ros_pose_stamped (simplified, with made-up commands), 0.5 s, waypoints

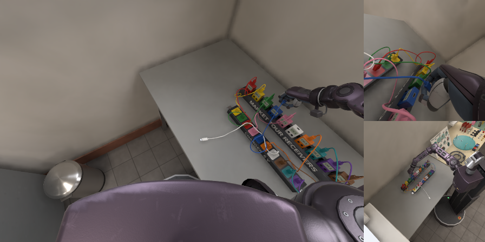R 452 -426 921, 5 2 -100, 87 49 5, 0, tips 14 35 90, 16 41 92, 6 38 53, -8 36 47, -18 36 42. Base. Head 0 63. Camera 113 -4 1434, 45 0 -89, 0 -100 0
pose: {position: {x: 0.4520, y: -0.4256, z: 0.9212}, orientation: {x: 0.503, y: 0.864, z: 0.022, w: 0.016}}
gripper: {position: 0.0000}
thumb: {thumb_x: 0.0137, thumb_y: 0.0346, thumb_z: 0.0902}
index: {index_x: 0.0164, index_y: 0.0407, index_z: 0.0917}
middle: {middle_x: 0.0057, middle_y: 0.0377, middle_z: 0.0527}
ring: {ring_x: -0.0082, ring_y: 0.0359, ring_z: 0.0467}
little: {little_x: -0.0180, little_y: 0.0356, little_z: 0.0424}
base: {forward: 0.0000, left: 0.0000, turn_left: 0.000}
head: {pan: -0.001, tilt: 1.099}

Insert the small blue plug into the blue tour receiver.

pose: {position: {x: 0.4517, y: -0.4271, z: 0.9166}, orientation: {x: 0.505, y: 0.863, z: 0.016, w: 0.010}}
thumb: {thumb_x: 0.0176, thumb_y: 0.0534, thumb_z: 0.0768}
index: {index_x: 0.0204, index_y: 0.0229, index_z: 0.0755}
middle: {middle_x: 0.0057, middle_y: 0.0376, middle_z: 0.0534}
ring: {ring_x: -0.0084, ring_y: 0.0365, ring_z: 0.0474}
little: {little_x: -0.0177, little_y: 0.0356, little_z: 0.0423}
base: {forward: 0.0001, left: 0.0000, turn_left: 0.000}
head: {pan: 0.002, tilt: 1.098}
